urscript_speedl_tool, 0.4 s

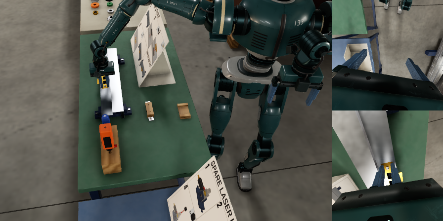R -282 1006 1091, -1 100 0, -98 -1 -18, 18. L 398 676 673, 0 100 0, 100 0 -8, 110. Base. Camera 1070, 1 74 68, 100 -2 0

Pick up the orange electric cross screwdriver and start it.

speedl(in_tool([0.073, -0.018, -0.119, -0.01, 0.01, 0.46]), a=5) # right
rq_move(202) # right
speedl(in_tool([0.000, 0.000, 0.000, 0.00, 0.00, 0.00]), a=5) # left
rq_move(0) # left
set_base([0.000, 0.000, 0.000])
